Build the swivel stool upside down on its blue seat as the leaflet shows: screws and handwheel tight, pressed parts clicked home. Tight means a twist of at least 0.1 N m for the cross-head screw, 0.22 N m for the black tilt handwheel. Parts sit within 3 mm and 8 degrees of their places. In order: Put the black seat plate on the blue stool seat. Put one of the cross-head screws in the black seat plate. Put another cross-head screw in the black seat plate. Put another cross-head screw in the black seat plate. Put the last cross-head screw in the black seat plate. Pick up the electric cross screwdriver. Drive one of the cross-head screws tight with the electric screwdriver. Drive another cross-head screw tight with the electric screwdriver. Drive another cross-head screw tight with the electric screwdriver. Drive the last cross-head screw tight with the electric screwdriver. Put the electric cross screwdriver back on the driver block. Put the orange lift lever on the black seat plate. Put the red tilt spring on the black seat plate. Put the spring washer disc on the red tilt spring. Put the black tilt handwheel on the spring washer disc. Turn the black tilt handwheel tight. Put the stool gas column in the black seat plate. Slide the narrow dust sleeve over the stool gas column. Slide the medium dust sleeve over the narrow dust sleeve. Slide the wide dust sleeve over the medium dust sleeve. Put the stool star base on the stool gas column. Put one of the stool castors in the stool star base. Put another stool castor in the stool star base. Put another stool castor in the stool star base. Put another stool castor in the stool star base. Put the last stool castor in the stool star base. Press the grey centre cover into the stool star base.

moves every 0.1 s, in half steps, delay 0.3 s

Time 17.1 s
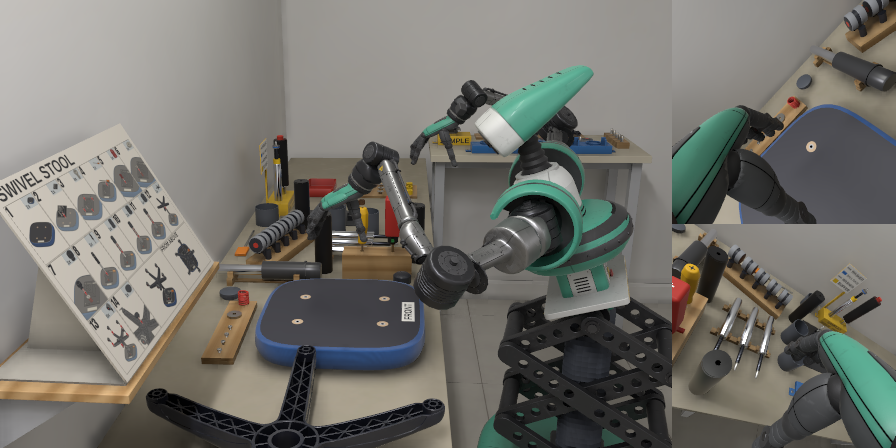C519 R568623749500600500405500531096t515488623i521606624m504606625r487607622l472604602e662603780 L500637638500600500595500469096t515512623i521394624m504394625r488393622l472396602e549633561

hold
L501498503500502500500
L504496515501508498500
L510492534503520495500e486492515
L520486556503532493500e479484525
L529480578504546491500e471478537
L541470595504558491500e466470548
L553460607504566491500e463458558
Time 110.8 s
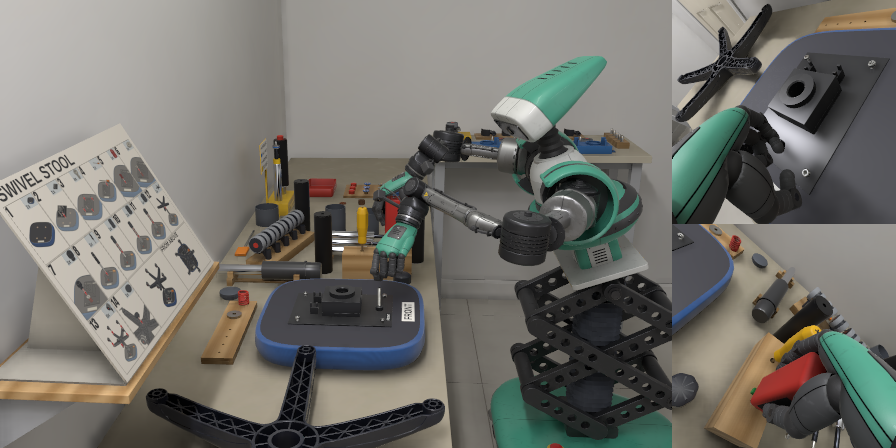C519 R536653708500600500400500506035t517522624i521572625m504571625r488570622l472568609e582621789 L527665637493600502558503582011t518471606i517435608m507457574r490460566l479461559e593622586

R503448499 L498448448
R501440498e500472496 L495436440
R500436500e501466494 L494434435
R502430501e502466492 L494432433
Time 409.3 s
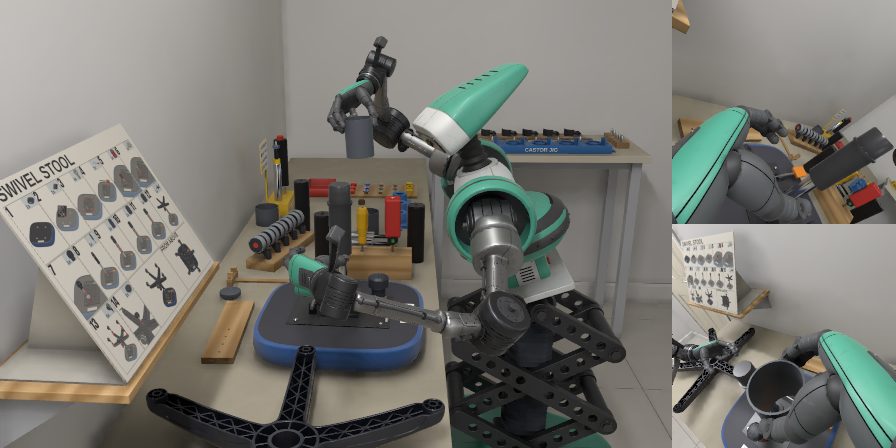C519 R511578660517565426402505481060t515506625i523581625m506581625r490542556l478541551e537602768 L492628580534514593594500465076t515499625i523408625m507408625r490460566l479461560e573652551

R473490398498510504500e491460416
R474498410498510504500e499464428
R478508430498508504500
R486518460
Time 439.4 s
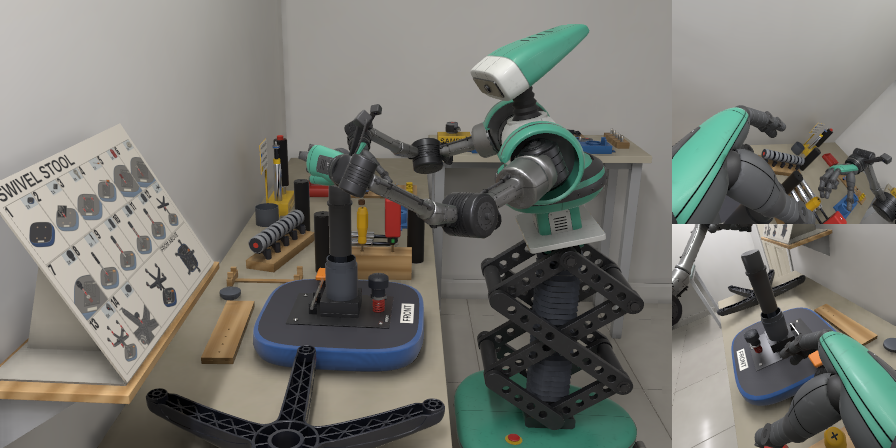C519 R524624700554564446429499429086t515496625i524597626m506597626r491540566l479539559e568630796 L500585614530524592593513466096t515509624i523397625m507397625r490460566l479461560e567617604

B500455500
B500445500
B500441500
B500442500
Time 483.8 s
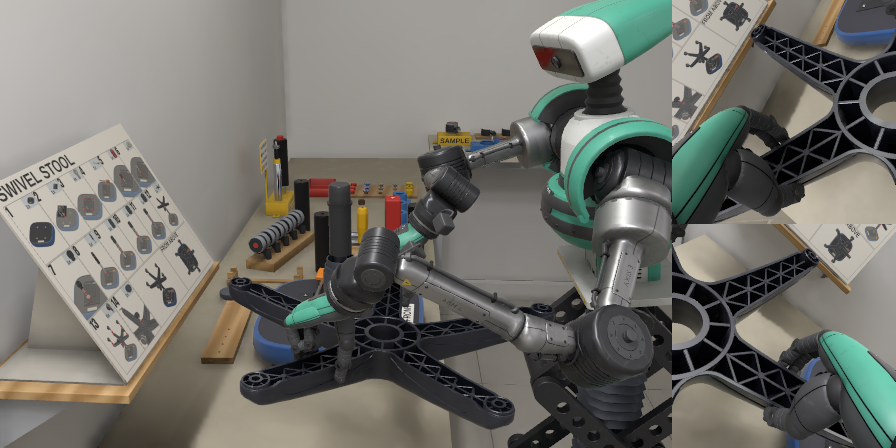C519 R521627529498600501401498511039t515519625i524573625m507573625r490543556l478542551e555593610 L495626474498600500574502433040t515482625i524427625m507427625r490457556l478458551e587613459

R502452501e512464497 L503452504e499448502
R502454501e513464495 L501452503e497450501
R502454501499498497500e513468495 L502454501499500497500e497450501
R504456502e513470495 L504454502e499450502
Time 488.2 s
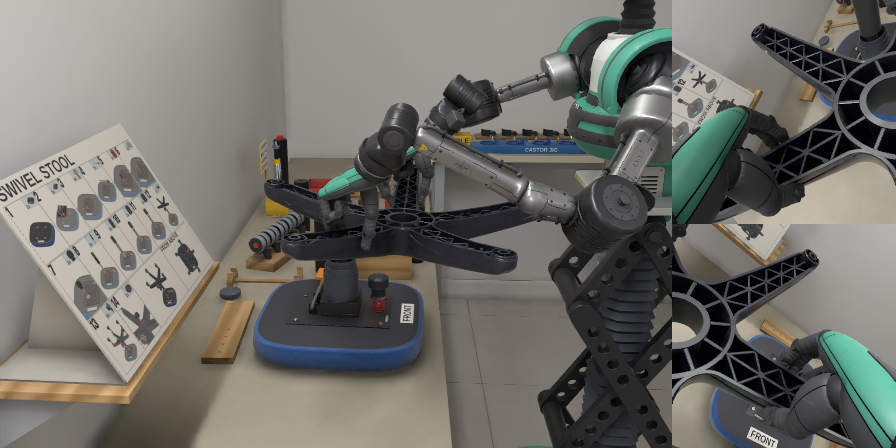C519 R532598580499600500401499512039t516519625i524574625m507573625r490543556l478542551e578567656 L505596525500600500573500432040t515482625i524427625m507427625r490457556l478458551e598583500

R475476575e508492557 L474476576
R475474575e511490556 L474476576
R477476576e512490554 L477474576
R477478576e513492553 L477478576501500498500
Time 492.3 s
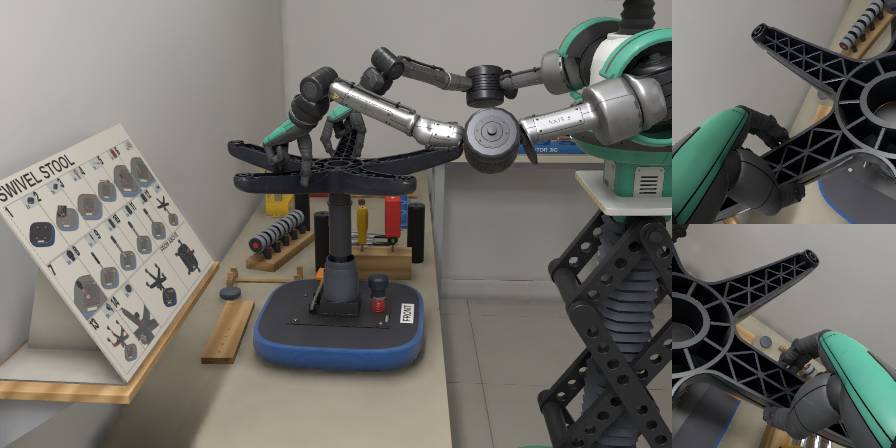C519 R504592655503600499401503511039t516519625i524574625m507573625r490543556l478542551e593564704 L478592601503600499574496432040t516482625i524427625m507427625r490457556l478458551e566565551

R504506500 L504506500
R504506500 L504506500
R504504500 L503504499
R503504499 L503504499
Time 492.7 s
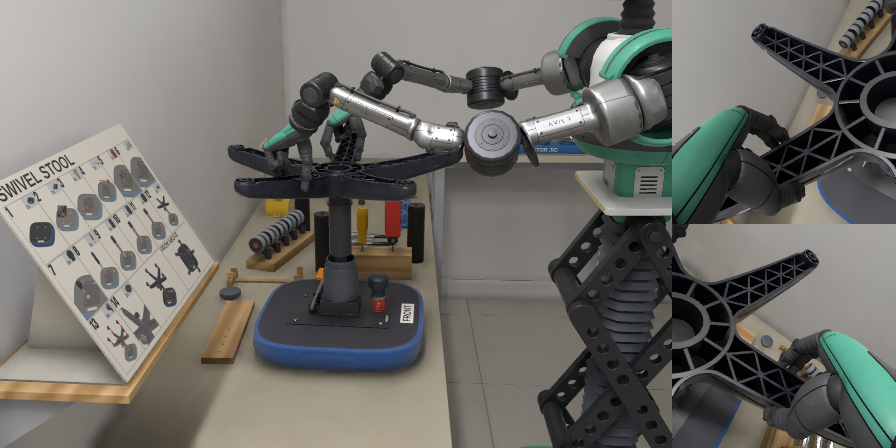C519 R504595655503600499401503511039t516519625i524574625m507573625r490543556l478542551e593565704 L478594601503600499574497432040t516482625i524427625m507427625r490457556l478458551e567566550

R503504499t502543483m499481494 L503502499
L503500499
hold
hold
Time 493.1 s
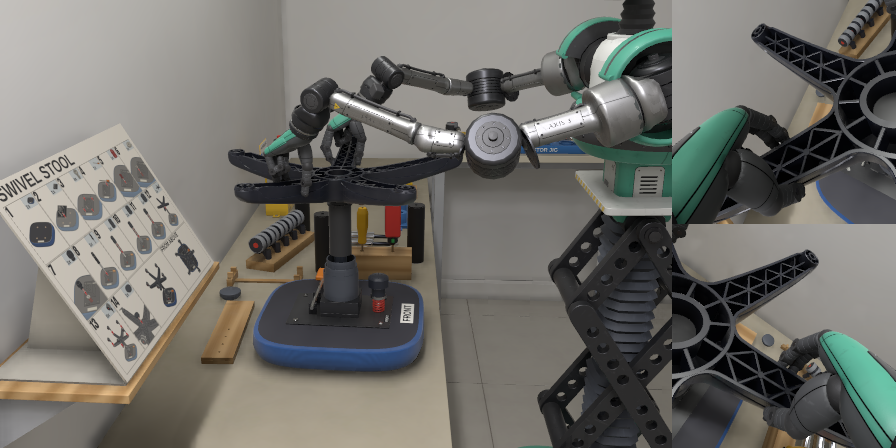C519 R504597655503600499401503511039t516519625i524574625m507573625r490543556l478542551e594566704 L478597601503600499574497432040t516482625i524427625m507427625r490457556l478458551e567568550

hold
R504496500 L504494500
R506500501 L504500500
R506504501500500500500 L507504499500500500500
R507504499502500501500 L507504499
R507504499 L505504498501498503500
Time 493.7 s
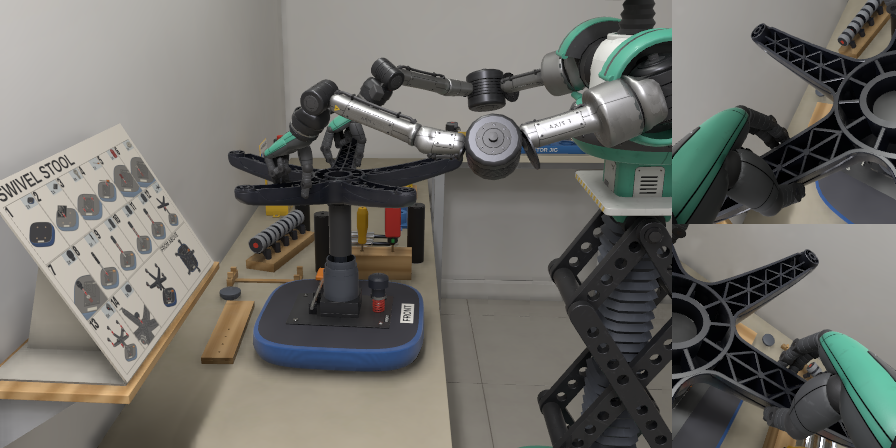C519 R504598655503600499401503511039t515519625i524574625m506573625r490543556l478542551e594566704 L478597601503600499574497432040t516482625i524427625m507427625r490457556l478458551e567568550

R506504501502500501500 L504504500
R506504501 L505506498
R507510499502500501500 L505510498500500500500
R507514499502500501500 L505514498501500503500
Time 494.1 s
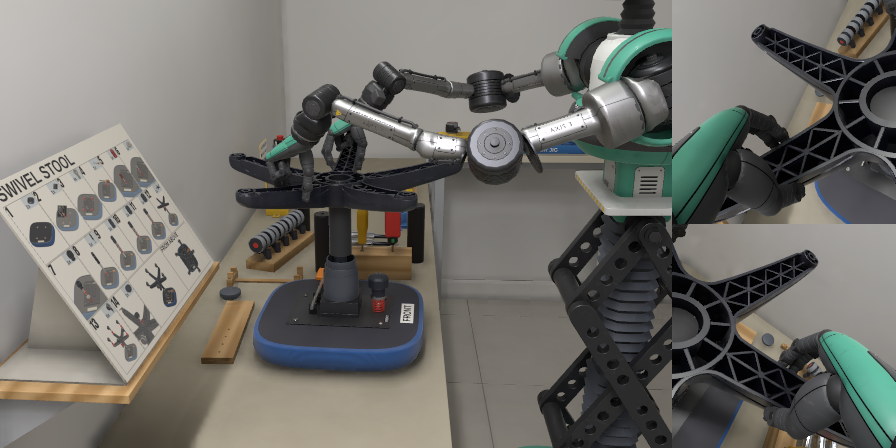C519 R504600655502600500401502512039t515519625i524574625m506573625r490543556l478542551e594567704 L478599600502600500574498432040t516482625i524427625m507427625r490457556l478458551e568570549

R507516499502498501500 L505518498
R506520501 L505522498500498500500
R506524501500498500500 L505526498500498500500
R506528501502500501500 L505528498500500500500
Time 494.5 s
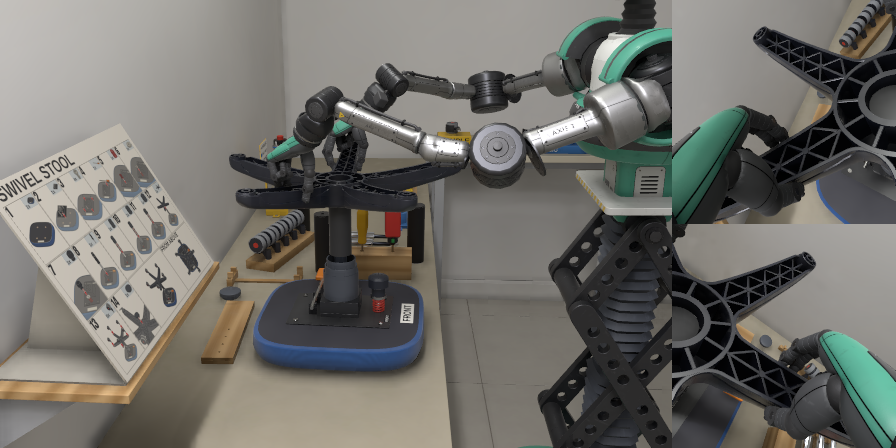C519 R505600655499600501401499512039t515520624i524574625m506574626r490543556l478542551e595568704 L478599600500600500574501432039t515481624i524426626m507426626r490457556l478458551e569572548

R499496502502500496500t503540484i497476493m499479493 L499496502i497524493m499522493
Rt504540485i497476494m499477492 Lt504460484i498523493m499523491
R499498502
hold
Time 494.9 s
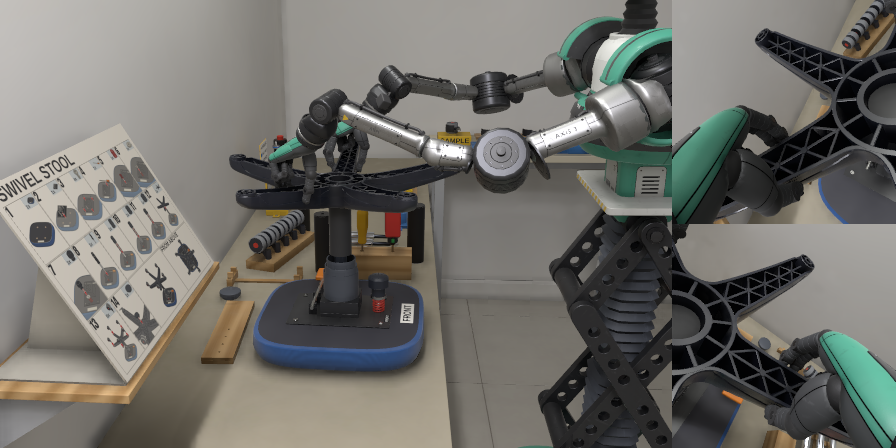C519 R505601655496600502401496512039t515521624i524576626m506575626r490543556l478542551e596568705 L479600600497600501574503432039t515479624i524425626m507425626r490457556l478458551e570574547

Li498522494m499521492
hold
R505500503499500502500t502526493i499486497m500487496 L504500500502500501500t502474493i499513497m499513496
R505496503t500505500i500498500m500498500 L504496500t500495500i500502500m500502500
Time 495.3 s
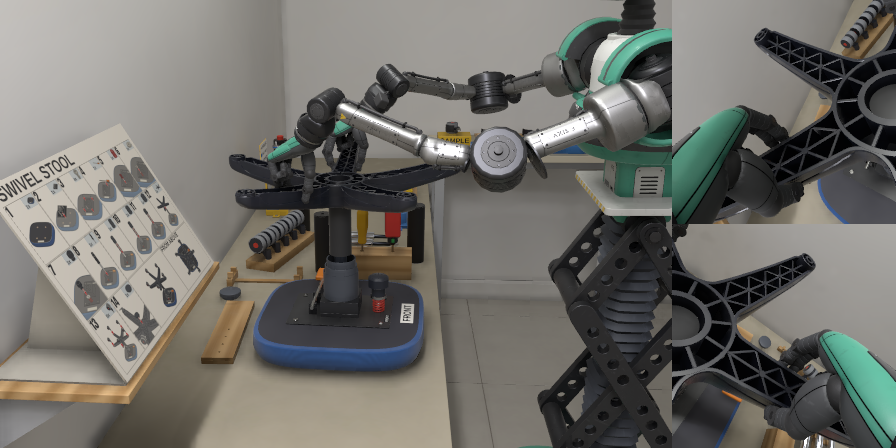C519 R505600655499600502401499511039t515520624i524575626m506574626r490543556l478542551e595568705 L478599600499600501574502432039t515480624i524426625m507426626r490457556l478458551e569573548

R505488503t500499500i500501500m500501500 L504488502t500501500i500499500m500499500
R504470502t500499500i499501500m500501500 L502472501t500502500i500499500m500499500
R504450500t500498499i499501499m500501499 L503450499t500501500i500498500m500499500
R505436498t500498500i500502500m500502500 L504428495t500501500i500498500m500498500
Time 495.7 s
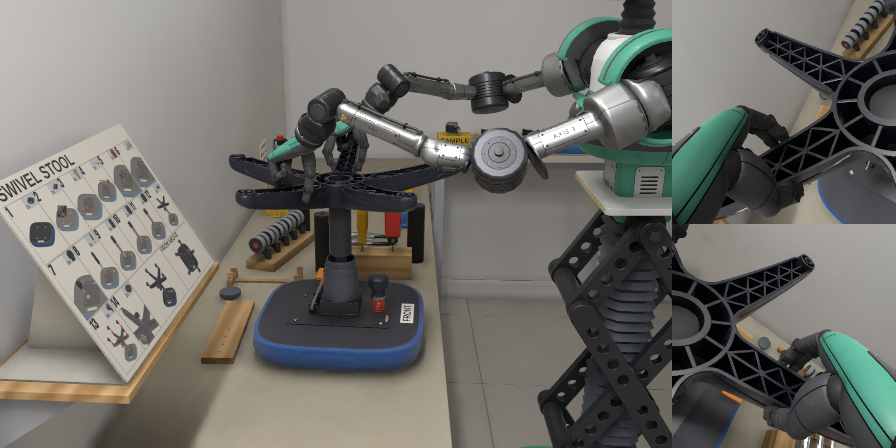C519 R505600655498600501401498511042t516519625i524576626m507576626r490543556l478542551e596568705 L478599600498600501574502432042t515482624i524425626m506425626r490457556l478458551e569573547

R503436499t500492500i500507500m500506500r500498502l500499502 L509428482t500507500i500493500m500494500r500502502l500501502
R501448498t499489500i500511500m500511500r500499504l500499503 L519452447t500511500i500489500m500489500r500501504l500501503
R498466499t499486500i500515500m500515499r500498507l501498506 L529480416t500513500i500486500m500486499r500503505l501502506
R499484497t500485500i500517500m500517499l501499504 L534498401i500491500m500491499r500501506l501501504
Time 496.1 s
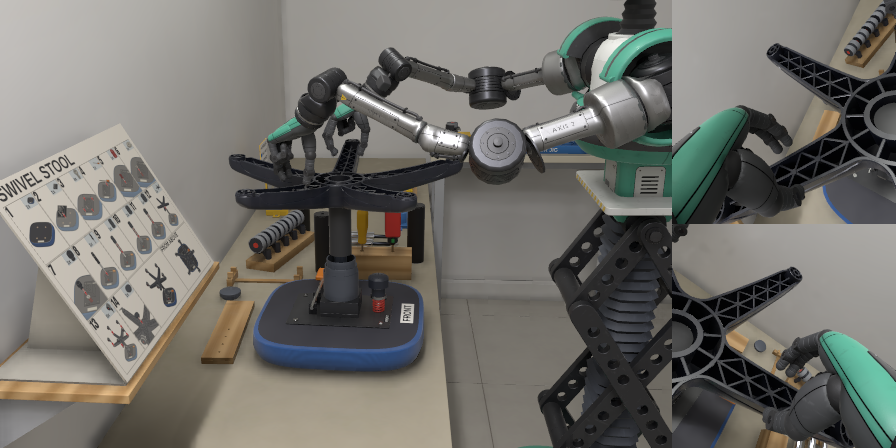C519 R505589655498600502401497511046t516517624i524578626m507578626r490543556l478542551e594565705 L479588600498600502574503432046t515484624i524423626m506423626r490457556l478458551e568570547

Rt500486500i500512500m500515499r500500504l500500503 L538508398t501504500i500497499
Ri500507500m500508500r500500502l500500502 L540512397r500500504l500500502
Rr500500502 L539512399499498497500
L539510399r500500502l500500502
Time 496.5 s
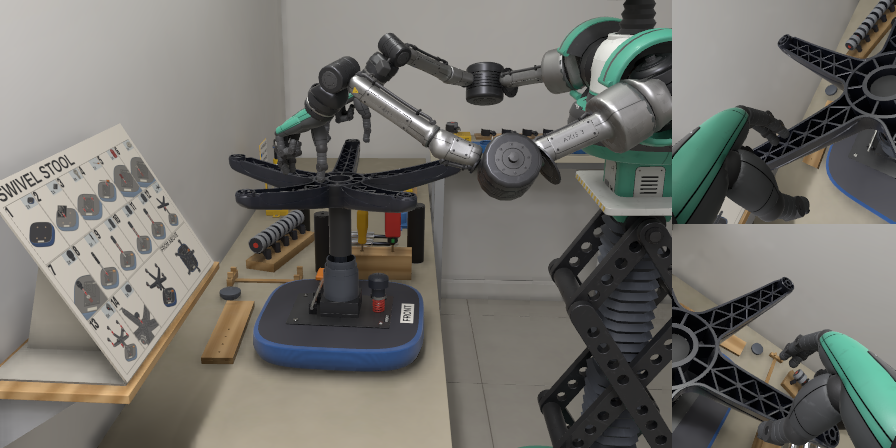C519 R505583655498600502401498511081t515500625i524597626m507595625r490541562l478540556e593562704 L485584582498600501574503433072t514497624i524409626m507410625r490460562l478460556e571573536

Ri500499500r500500502l501500501 L539510399
Rr500499501 L538510398r500500501
Rr500499501 L538512398l500501501
R502498501l500499501 L538510398
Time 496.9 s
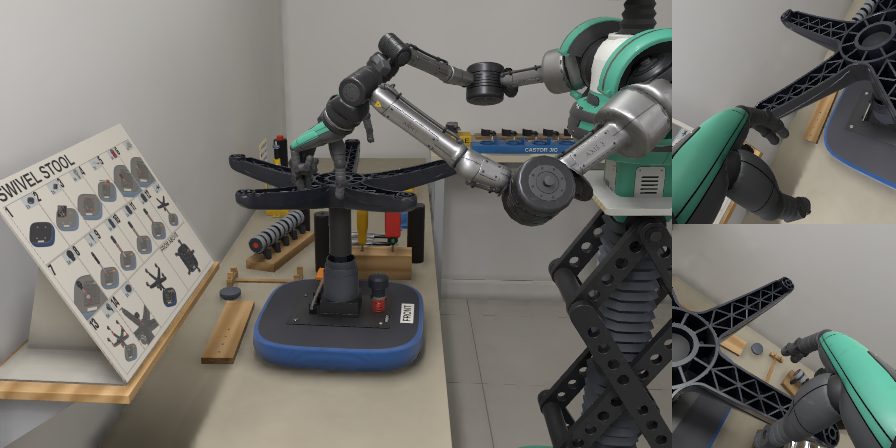C519 R505583655498600502401498511092t515493624i524601626m507601625r490541565l478540558e593562704 L494586561498600501575502433072t515497624i524410625m507410625r490460565l478460558e579580521

L539510399498498499500
L539510401
L537510400l501500500
L537508400
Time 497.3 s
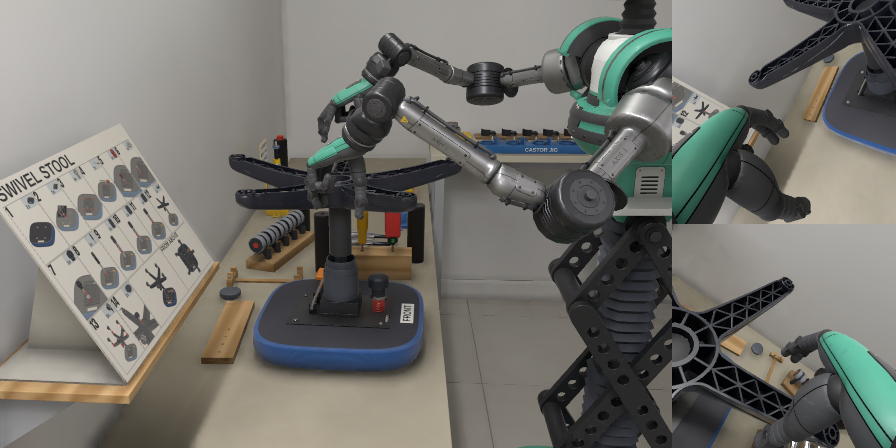C519 R505583655498600502401498511092t515493624i524600626m507601625r490540566l479539559e593562704 L502589539498600501575502433072t515497624i524410625m507410625r490460566l478461559e589582508

L537508400
L537510400
L539510399499498497500
L539510399
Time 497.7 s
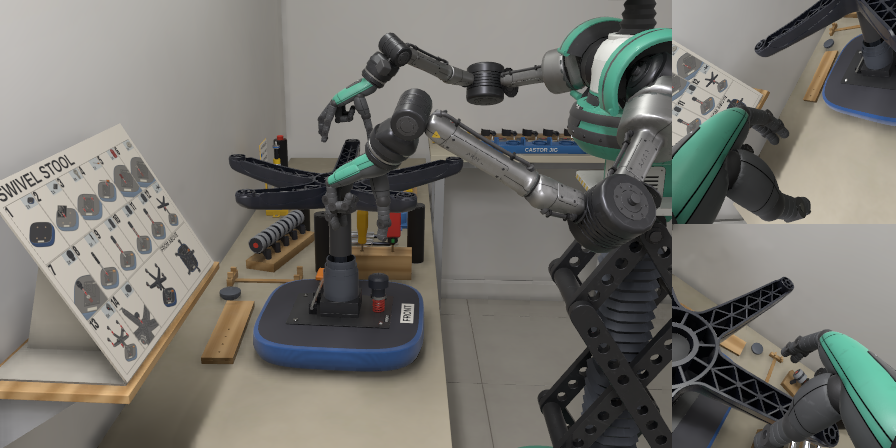C519 R505583655498600502401498511092t515493624i524600626m507601625r490540566l479539559e593562704 L510591518498600501575502434072t515497624i524410625m507410625r490460566l479461559e600582498

L537508405
L533508414
L527506429
L520504450498500499500
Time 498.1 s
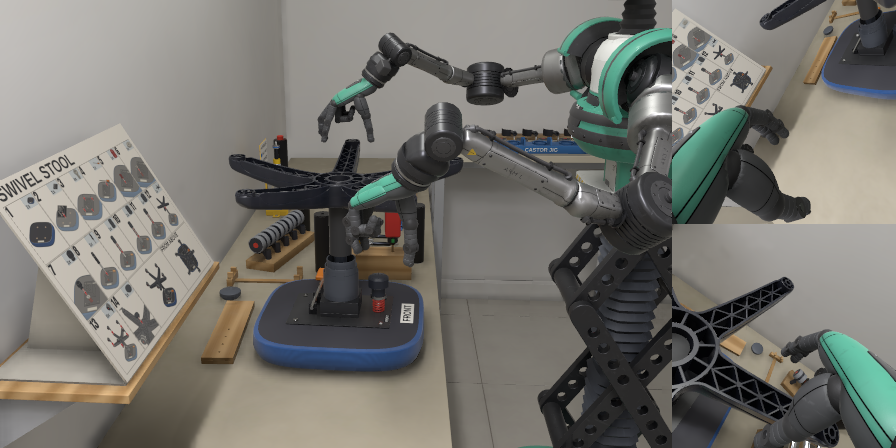C519 R505583655498600502401498511092t515493624i524600626m507601625r490540566l479539559e593562704 L518594496499600501576501434072t515497624i524410625m507410625r490460566l479461559e609580492

L510502469
L504502487
hold
hold
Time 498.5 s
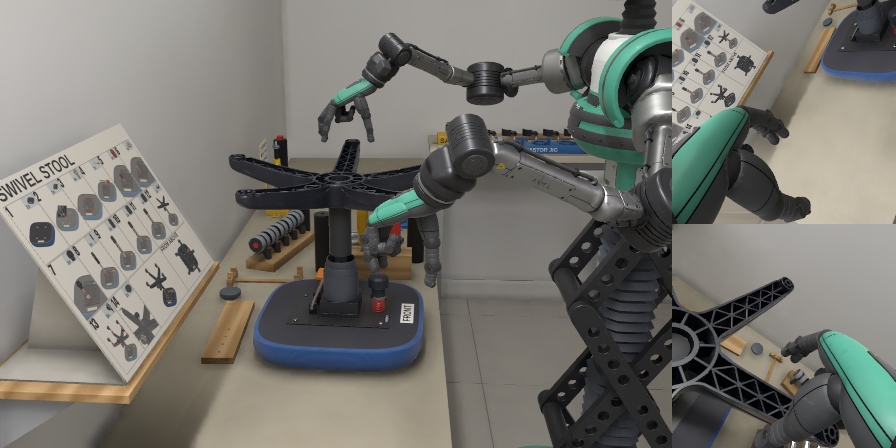C519 R505583655498600502401498511092t515493624i524600626m507601625r490540566l479539559e593562704 L523595482499600501576501434072t515497624i524410625m507410625r490460566l479461559e613577488

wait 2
R499498502
R501488512504502502500e506484512
R501470534506506505500e512462526
R506450563511510510500e525448541
R514434587512514512500e539436552
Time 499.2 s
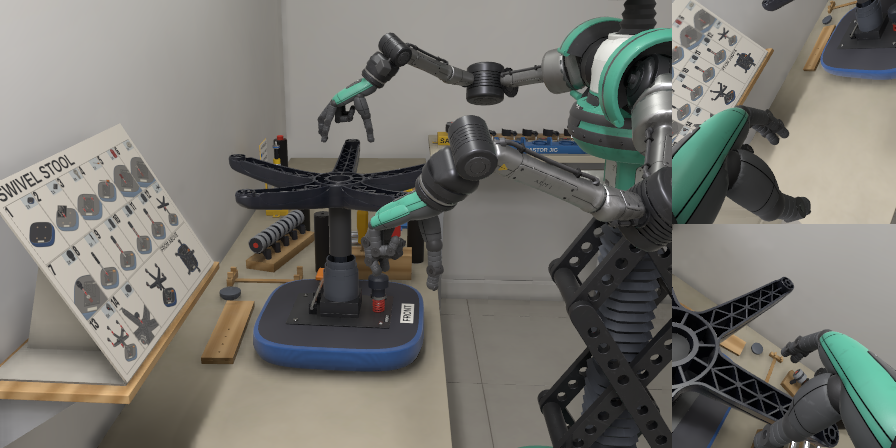C519 R505583655498600502401498511092t515493624i524600626m507601625r490540566l479539559e593562704 L523595481500600501576501434072t515497624i524410625m507410625r490460566l479461559e613577488

R523426604511518514500e551430556
R533426611509522513500e567432559
R541434608506522512500e572438552
R543448596500520509500e569456542 Le500498500
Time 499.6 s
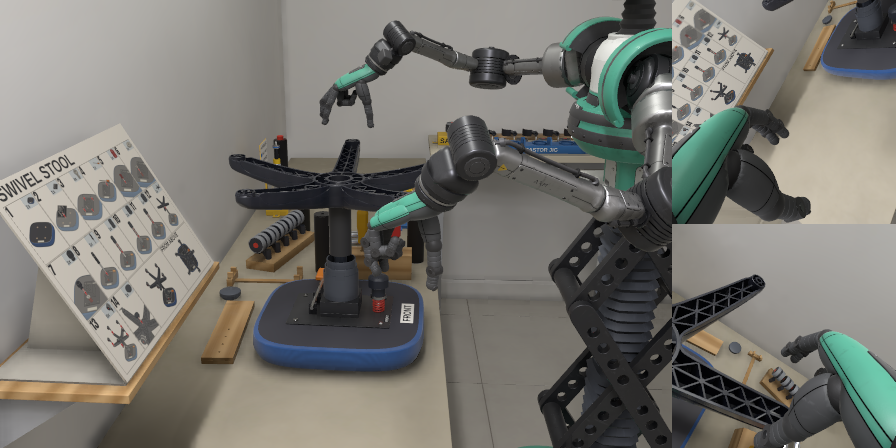C519 R506574668492599509402490518092t515493624i524600626m507601625r490540566l479539559e598552712 L523595481500600501576501434072t515497624i524410625m507410625r490460566l479461559e613577488

R537458575498518508500e560470531
R528480549498512504500e540486519
R512490521e517490506
R502498505500502500500
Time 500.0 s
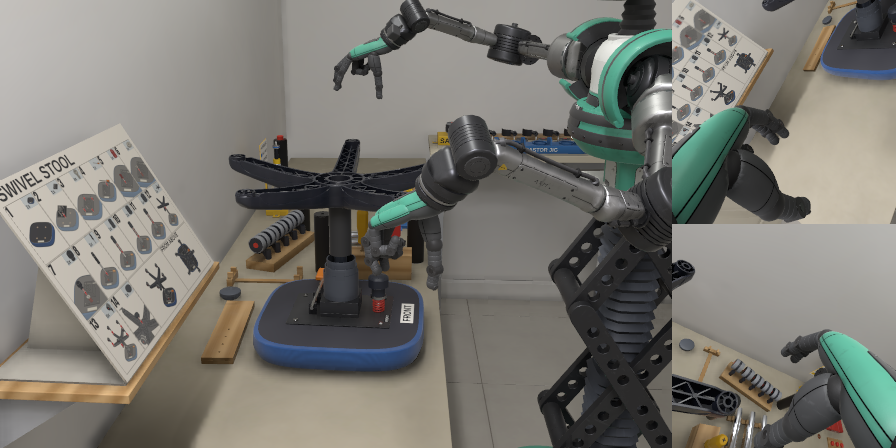C519 R514560690484598514407480532092t515493624i524600626m507601625r490540566l479539559e612539723 L523595481499600501576501434072t515497624i524410625m507410625r490460566l479461559e613577488

hold
hold
hold
B502499500
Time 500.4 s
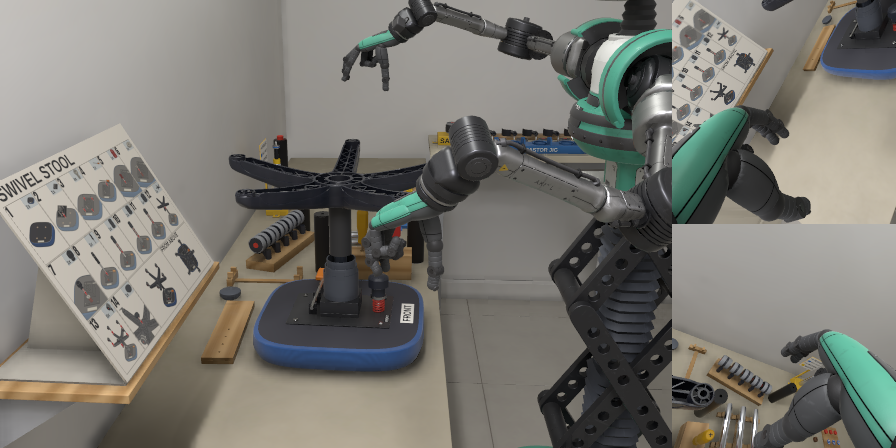C519 R518558697483598514410479538092t515493624i524600626m507601625r490540566l479539559e618537726 L524596482500600501576501434072t515497624i524410625m507410625r490460566l479461559e613578488

B508495500
B516490500
B524485500
B530481500
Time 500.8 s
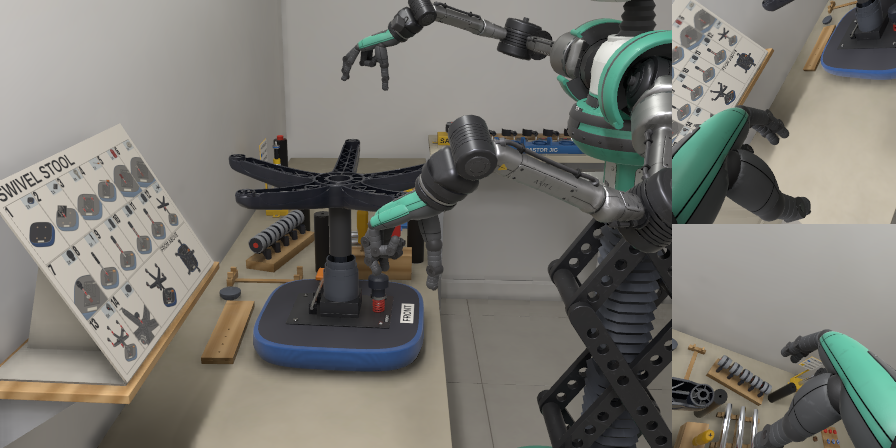C519 R518557697483598514410479538092t515493624i524600626m507601625r490540566l479539559e617537726 L523595481499600501576501434072t515497624i524410625m507410625r490460566l479461559e612577488

B535478501
B537477501
B538476500
B537477500
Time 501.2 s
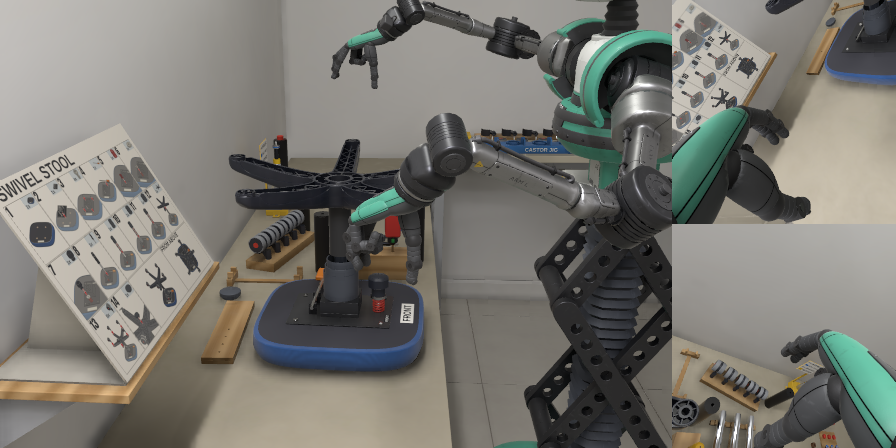C519 R509557703483597515410479538092t515493624i524600626m507601625r490540566l479539559e609537733 L515595488499600501576501434072t515497624i524410625m507410625r490460566l479461559e604578495

B534479501
B529481501
B523485500
B517490500
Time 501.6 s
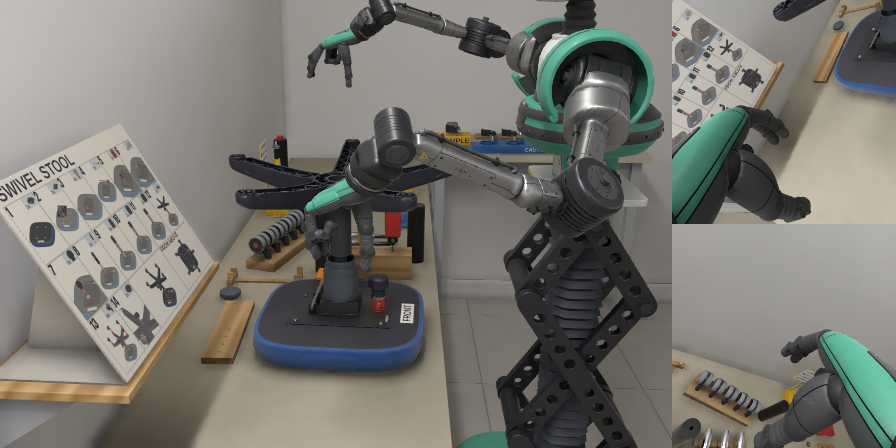C519 R493557715483598514410479538092t515493624i524600626m507601625r490540566l479539559e593537744 L500595500500600501576501435072t515497624i524410625m507410625r490460566l479461559e589578507

B509495500
hold
hold
hold
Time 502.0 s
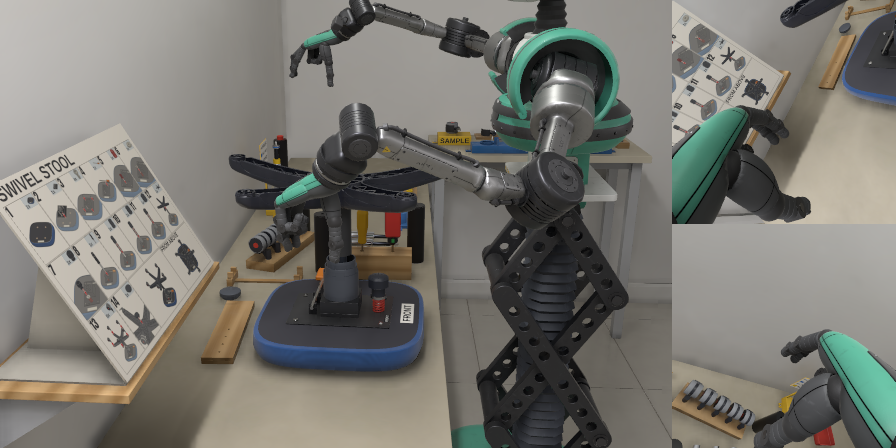C519 R483558724484598514410479538092t515493624i524600626m507601625r490540566l479539559e583537752 L489595508500600500576500435072t515497624i524410625m507410625r490460566l479461559e579577514

hold
hold
hold
hold
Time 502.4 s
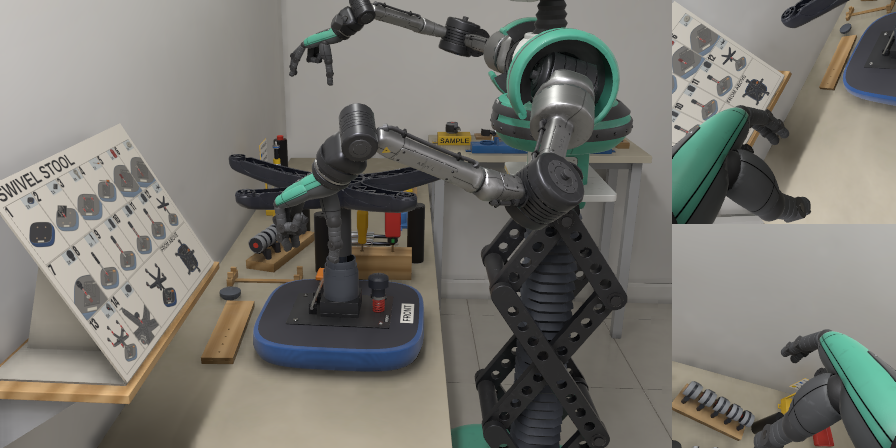C519 R483557723483598514410479538092t515493624i524600626m507601625r490540566l479539559e583537752 L490595507499600501576501435072t515497624i524410625m507410625r490460566l479461559e579577514

hold
hold
R500504500e499514502 L500504500
R499516502e493536501 L499516502e497518501
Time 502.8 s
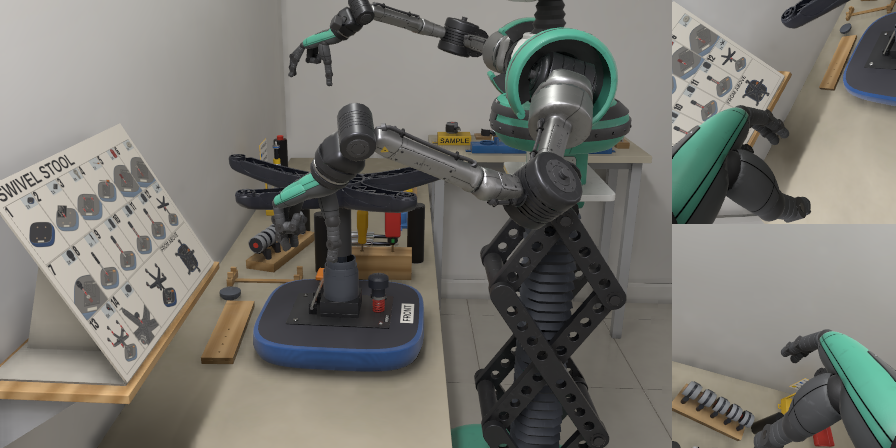C519 R482557723483598514410479538092t515493624i524600626m507601625r490540566l479539559e583537752 L489595508500600501576501435072t515497624i524410625m507410625r490460566l479461559e579578515

R497532501e489558499 L499530502e497534501
R498546499e487572500 L500544500e497546501
R498554499e489576499 L498552499e496550503
R500548500e491568500 L500548500e496548503
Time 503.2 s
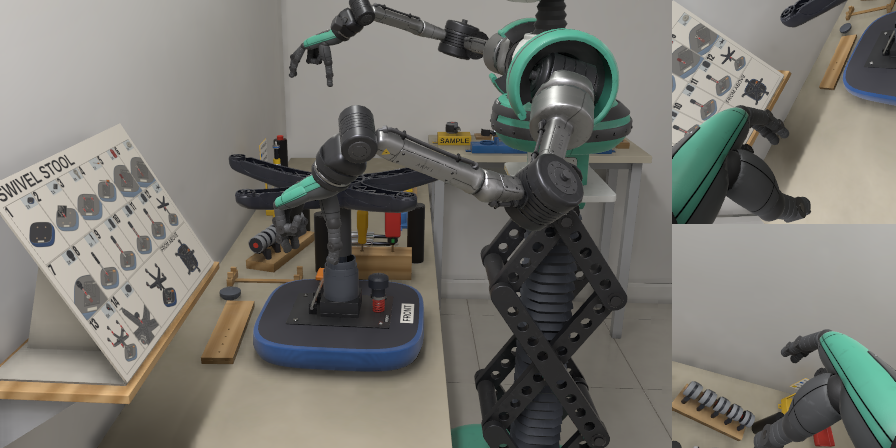C519 R483558723483598514410479538092t515493624i524600626m507601625r490540566l479539559e582540752 L489596508499600501576501435072t515497624i524410625m507410625r490460566l479461559e579579515

R500540500e491558500 L502540501e497544501
R502538501499500497500e489556499 L502536501e498540499
R502538501e489554499 L500536500e496540498
R500536500500500500500e491554500 L500536500e495540497
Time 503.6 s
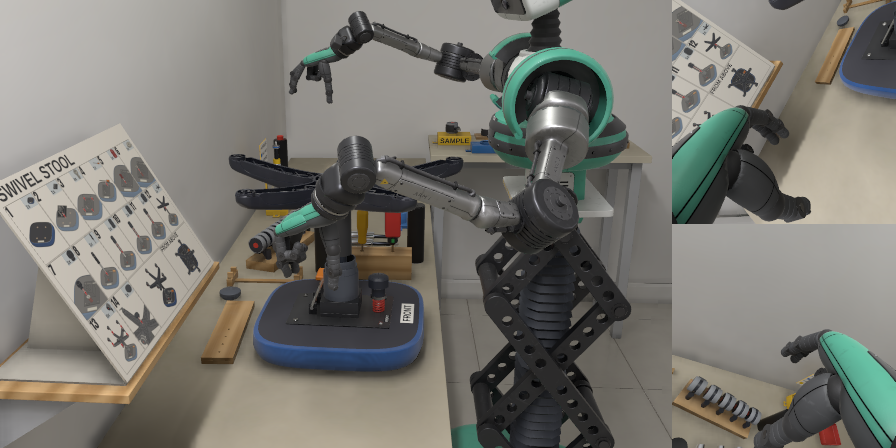C519 R482570723483598514410479538092t515493624i524600626m507601625r490540566l479539559e580555752 L489607508500600501576501435072t515497624i524410625m507410625r490460566l479461559e578589515

R498536499e491556500 L500536500501500498500e496542500
R500536500e489556499 L500536500e496542500
R500538500e489556499 L500536500e496544500
R500540500e489560499 L500538500e497546501
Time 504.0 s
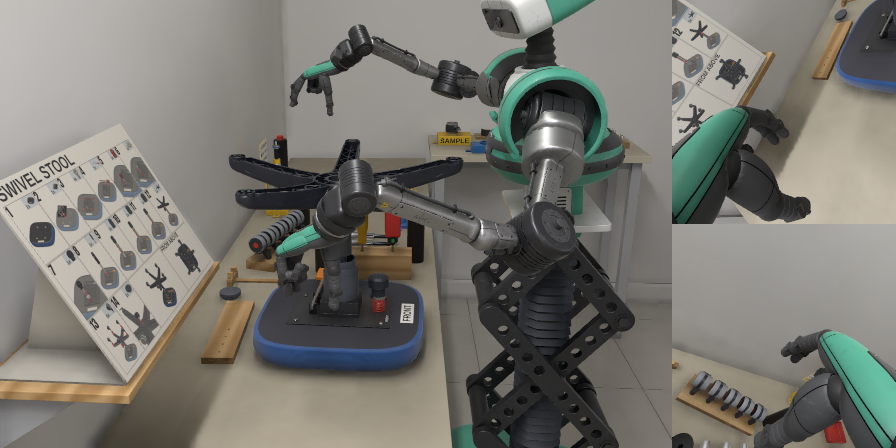C519 R483578723484598514410480538092t515493624i524600626m507601625r490540566l479539559e578567752 L489616508500600501576501435072t515497624i524410625m507410625r490460566l479461559e578598515

R502536501e487562498 L500536500e497546501
R503528499e484562497 L500528500e496544498
R503514499e482552496 L502516501499500502500e496534498
Re487532494 L502502501
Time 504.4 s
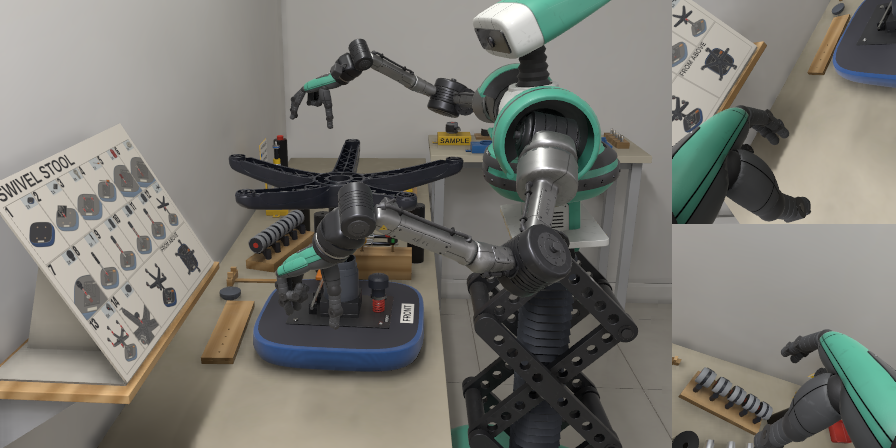C519 R482586723484598514410480538092t515493624i524600626m507601625r490540566l479539559e576580752 L489624508500600501576500435072t515497624i524410625m507410625r490460566l479461559e577608515

hold
hold
R502502501500500500500
R500502500
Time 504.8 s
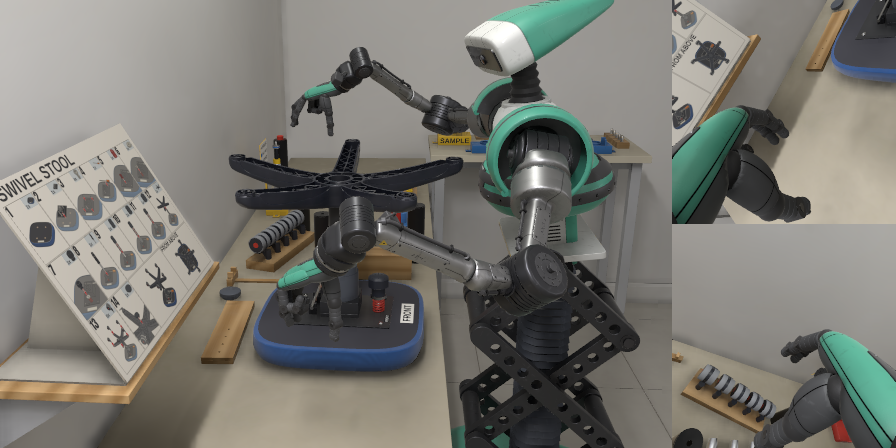C519 R482590723484598514410479537092t515493624i524600626m507601625r490540566l479539559e573590751 L489628508500600501576501435072t515497624i524410625m507410625r490460566l479461559e576615515

R496508500
R488522501
R481538502
R470560503
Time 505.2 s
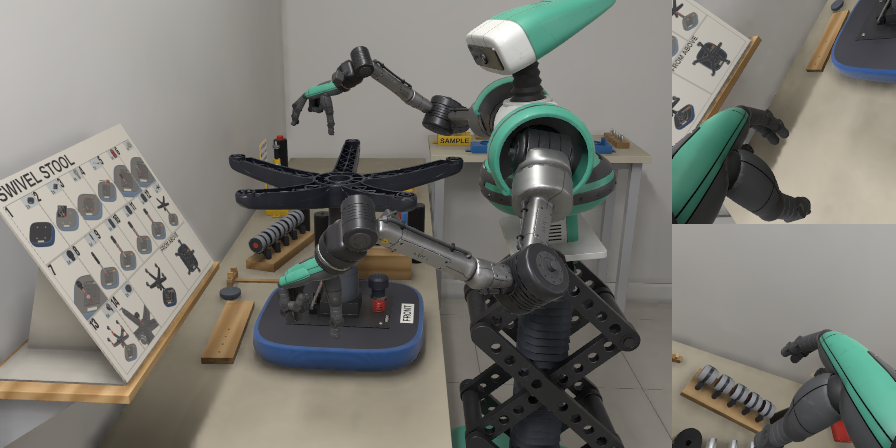C519 R483590723483598514410479537092t515493624i524600626m507601625r490540566l479539559e573590751 L490628508499600501576501435072t515497624i524410625m507410625r490460566l479461559e577615515

R461576503
R454586504
R453590506
R454592504
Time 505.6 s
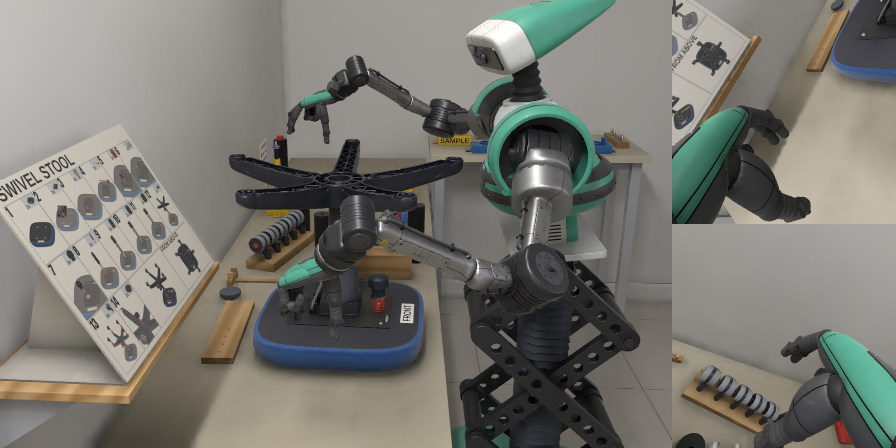C519 R479597724484598514410479538092t515493624i524600626m507601625r490540566l479539559e573593751 L490628508499600501576501435072t515497624i524410625m507410625r490460566l479461559e577615515

R454590504
R454590504
R454590504e482526478
R454590504e478524476
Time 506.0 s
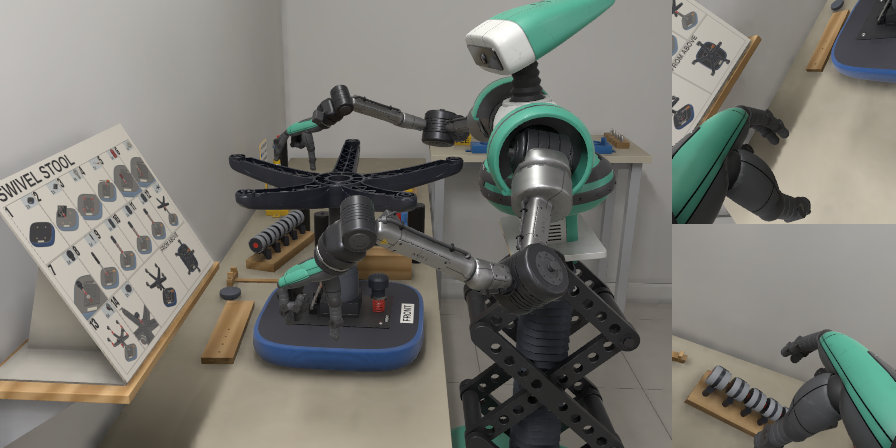C519 R469616725484598514410480537092t515493624i524600626m507601625r490540566l479539559e571600748 L489628508499600501576501435072t515497624i524410625m507410625r490460566l479461559e576615515

R454590504e476526471
R454592504
R455586505
R461576503
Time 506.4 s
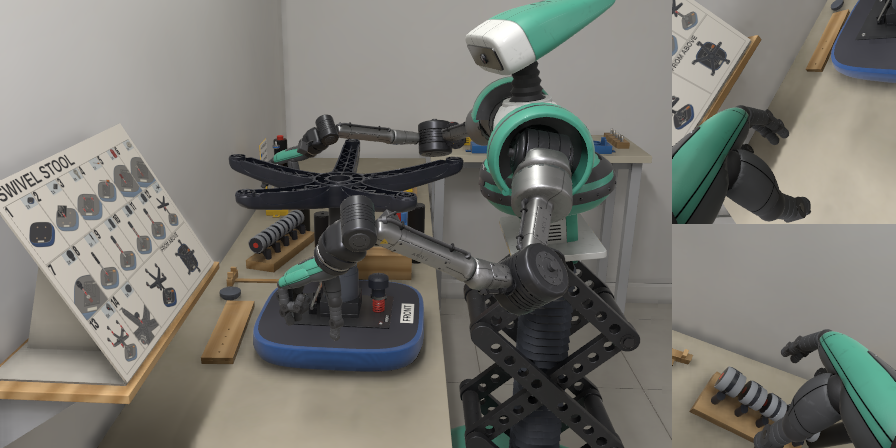C519 R458635725484598514410480538092t515493624i524600626m507601625r490540566l479539559e567606743 L490628508499600500576501435072t515497624i524410625m507410625r490460566l479461559e577615515

R468560502
R477542502
R486526502502500501500
hold
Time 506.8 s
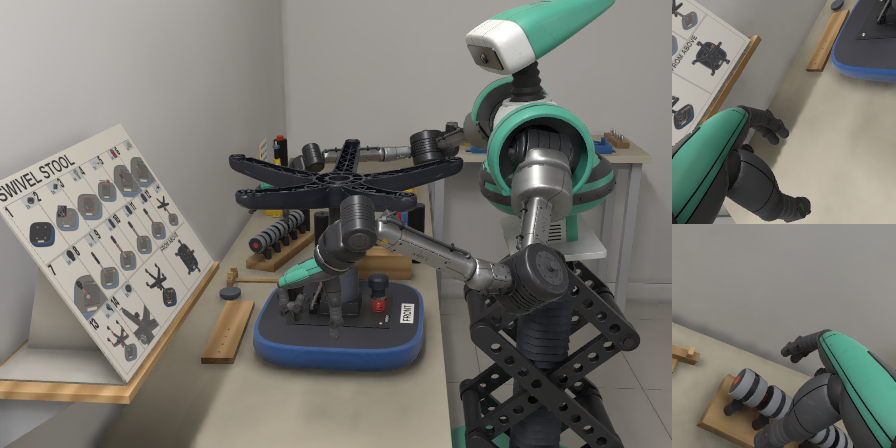C519 R449654726484598514410480538092t515493624i524600626m507601625r490540566l479539559e561611735 L489628508499600500576501435072t515497624i524410625m507410625r490460566l479461559e577615515

R498502499
hold
hold
R496510503500502500500t500505500i500497500m500496500
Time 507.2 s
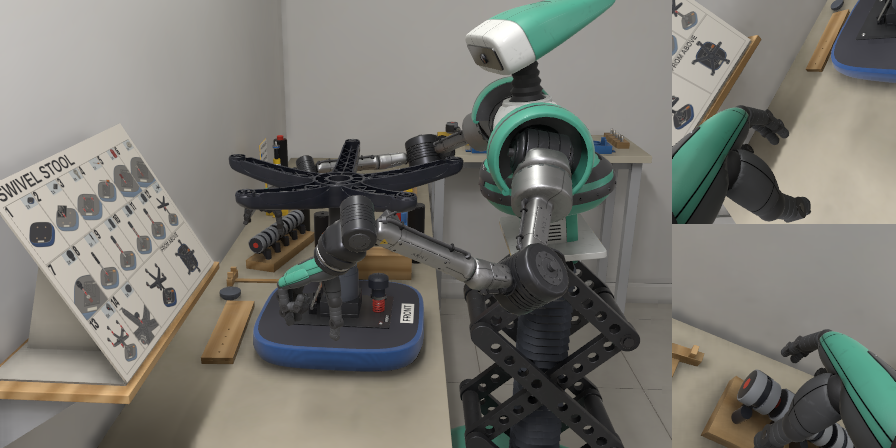C519 R445660727484598514410479537092t515493624i524600626m507601625r490540566l479539559e558613731 L489628508500600501576501435072t515497624i524410625m507410625r490460566l479461559e577615515

R493522505i500496500
R488534506500504500500t500505500m500496500
R488538506t500504500i500497500m500495500
R490534506t500505500i500497500
R493528505i500497500m500495500
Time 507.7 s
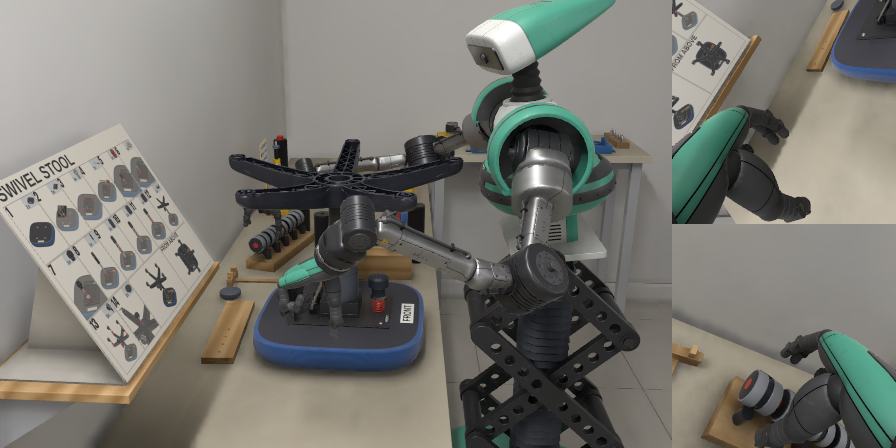C519 R444662727484598514410479538085t515497625i524597626m507598625r490540566l479539559e558614730 L490628508499600501576501435072t515497624i524410625m507410625r490460566l479461559e577615515

R496522505t500505500i500497500m500495500
R496518503t500505500i500497500m500495500
R499512502m500495500
Rt500504500i500497500m500495500
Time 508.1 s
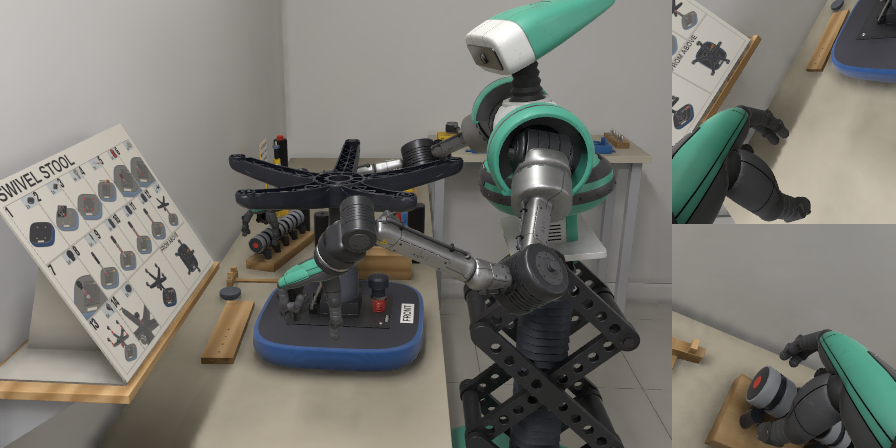C519 R442670728484598515411479540076t515502624i524594626m507593625r490540566l479539559e555615725 L489628508500600501576501435072t515497624i524410625m507410625r490460566l479461559e577615515

Rt500504500i500497500m500495500
Rt500504500m500495500
Rt500504500i500497500m500495500
Rt500504500i500497500m500495500
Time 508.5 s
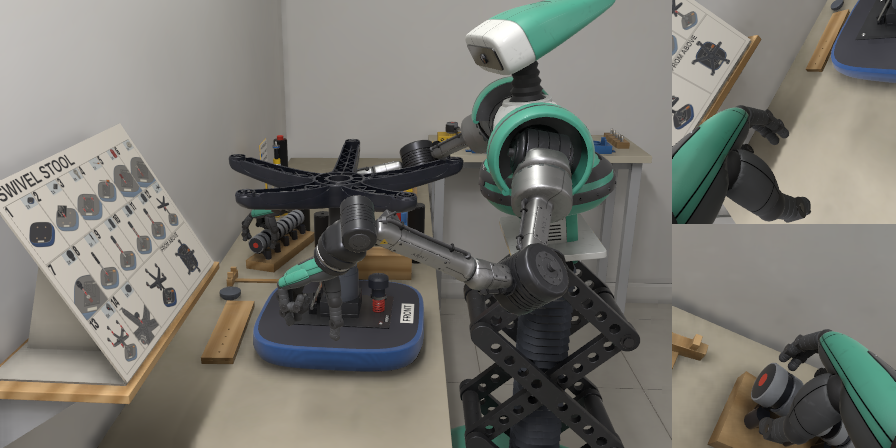C519 R441673729484598515411479540066t515507624i524591626m506587625r490540566l479539559e555616724 L489628508500600501576501435072t515497624i524410625m507410625r490460566l479461559e577615515

R500500500500502500500t500504500i500497500m500499500
Rt500504500i500497500m500501500
Rt500504500i500497500
Ri500497500
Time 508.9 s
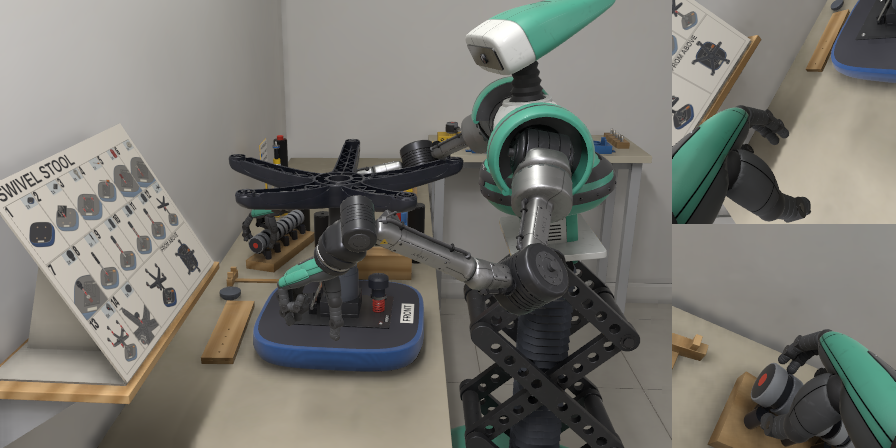C519 R441672729484598515411479540057t515512624i524587626m506582626r490540566l479539559e555616724 L489628508500600501576501435072t515497624i524410625m507410625r490460566l479461559e577615515

Rt500504500i500496500
hold
Rt500499500i500500499
Rt501511498i499495499m500493498r500500499l500500499
Rt502527493i499486498m499485496r500500497l501501498
